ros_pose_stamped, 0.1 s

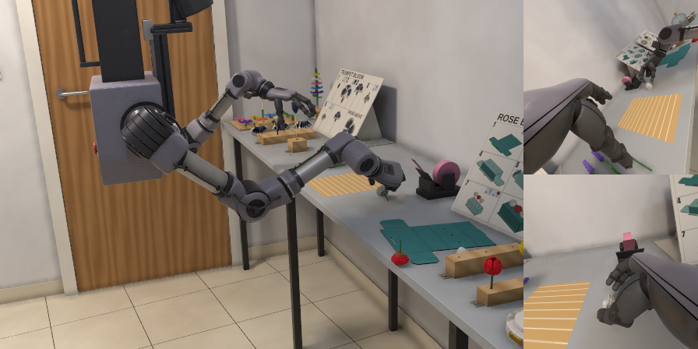R 720 -41 853, 12 73 -68, 99 -16 1, 43, tips 15 15 124, 23 75 125, 5 72 125, -11 41 62, -27 38 56. L 560 311 991, 33 -27 -91, -69 58 -42, 96, tips 15 12 123, 26 -105 124, 5 -106 125, -16 -106 122, -40 -102 103. Base. Camera -18 -1692 1419, 21 94 -28, 97 -23 -6
right_pose: {position: {x: 0.7198, y: -0.0405, z: 0.8532}, orientation: {x: -0.696, y: -0.595, z: -0.309, w: 0.259}}
right_gripper: {position: 0.0433}
right_thumb: {thumb_x: 0.0147, thumb_y: 0.0154, thumb_z: 0.1243}
right_index: {index_x: 0.0230, index_y: 0.0750, index_z: 0.1253}
right_middle: {middle_x: 0.0050, middle_y: 0.0723, middle_z: 0.1247}
right_ring: {ring_x: -0.0114, ring_y: 0.0406, ring_z: 0.0621}
right_little: {little_x: -0.0272, little_y: 0.0381, little_z: 0.0561}
left_pose: {position: {x: 0.5597, y: 0.3108, z: 0.9912}, orientation: {x: -0.413, y: 0.885, z: -0.197, w: 0.092}}
left_gripper: {position: 0.0960}
left_thumb: {thumb_x: 0.0150, thumb_y: 0.0120, thumb_z: 0.1231}
left_index: {index_x: 0.0259, index_y: -0.1054, index_z: 0.1244}
left_middle: {middle_x: 0.0050, middle_y: -0.1062, middle_z: 0.1253}
left_ring: {ring_x: -0.0161, ring_y: -0.1063, ring_z: 0.1217}
left_little: {little_x: -0.0397, little_y: -0.1020, little_z: 0.1032}
base: {forward: 0.0000, left: 0.0000, turn_left: 0.000}

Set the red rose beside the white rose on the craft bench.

right_pose: {position: {x: 0.7060, y: -0.0672, z: 0.8753}, orientation: {x: -0.691, y: -0.622, z: -0.289, w: 0.228}}
right_gripper: {position: 0.0548}
right_thumb: {thumb_x: 0.0147, thumb_y: 0.0115, thumb_z: 0.1243}
right_index: {index_x: 0.0236, index_y: 0.0808, index_z: 0.1252}
right_middle: {middle_x: 0.0050, middle_y: 0.0812, middle_z: 0.1254}
right_ring: {ring_x: -0.0115, ring_y: 0.0399, ring_z: 0.0642}
right_little: {little_x: -0.0274, little_y: 0.0377, little_z: 0.0588}
left_pose: {position: {x: 0.5596, y: 0.3106, z: 0.9910}, orientation: {x: -0.413, y: 0.885, z: -0.197, w: 0.092}}
